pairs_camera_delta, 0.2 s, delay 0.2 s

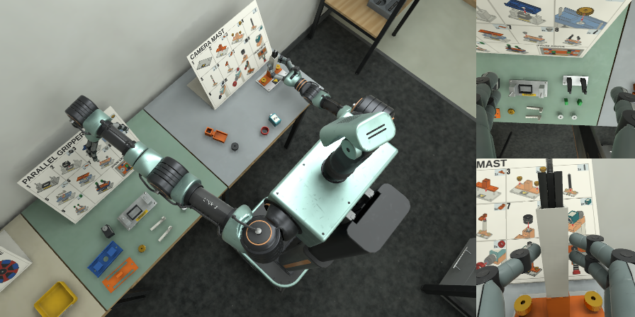R 165 -439 1559, -72 -66 21, 70 -67 26, 33, tips 0 -26 145, 12 24 147, -12 24 147. L -457 -58 1202, -3 34 94, 68 -68 27, 126, tips 0 75 145, 12 -74 147, -12 -74 147. Base. Camera 1434, 3 -33 -94

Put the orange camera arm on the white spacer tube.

R: position x=+6 y=+5 z=-2 grip=+3 thumb thumb_x=+0 thumb_y=-1 thumb_z=+0 index index_x=+0 index_y=+2 index_z=+0 middle middle_x=+0 middle_y=+2 middle_z=+0 | L: position x=+0 y=+0 z=+0 | base forward=+0 left=+0 turn_left=+0.0
